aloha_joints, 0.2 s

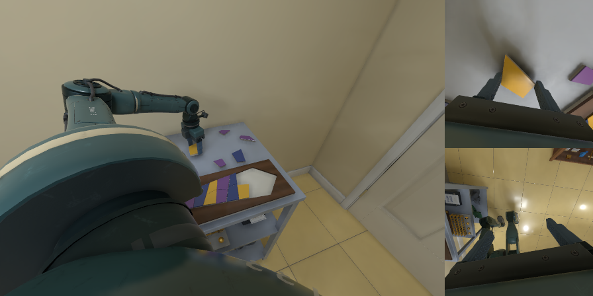R joints -12 125 34 125 -51 85 -133, 320 -266 296, 0 0 -100, 0 -100 0, 110. L joints 45 93 -66 88 94 -69 -3, 333 588 30, 0 0 -100, 4 -100 0, 69. Torso joints 324. Base. Head 52 40. Camera 82 67 502, 48 60 -64, 78 -62 0
[0.785, 1.630, -1.154, 1.529, 1.633, -1.204, -0.058, 0.62, -0.211, 2.180, 0.601, 2.178, -0.899, 1.481, -2.313, 1.00, 0.324, 0.000, 0.000, 0.000, 0.901, 0.699]

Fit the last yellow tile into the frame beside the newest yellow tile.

[0.809, 1.649, -1.115, 1.594, 1.622, -1.265, -0.014, 0.52, -0.211, 2.180, 0.601, 2.177, -0.899, 1.481, -2.314, 1.00, 0.324, 0.000, 0.000, 0.000, 0.900, 0.699]
